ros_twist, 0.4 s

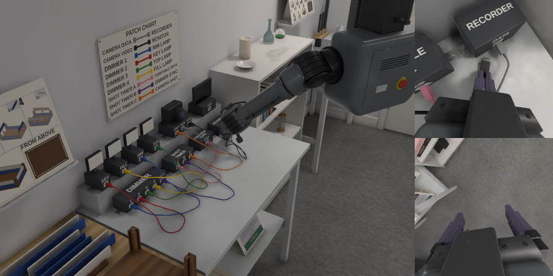R 448 -489 176, 0 0 -100, 0 -100 0, 94. L 607 233 20, 55 -11 -83, -20 -98 0, 4. Base. Camera -1008 1194 1126, 76 -40 -51, -47 -88 0

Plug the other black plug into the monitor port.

right_twist: {linear: {x: 0.000, y: 0.000, z: 0.000}, angular: {x: 0.00, y: 0.00, z: 0.00}}
right_gripper: {position: 0.094}
left_twist: {linear: {x: 0.017, y: -0.002, z: -0.001}, angular: {x: -0.01, y: 0.00, z: 0.14}}
left_gripper: {position: 0.033}
cmd_vel: {linear: {x: 0.000, y: 0.000}, angular: {z: 0.000}}
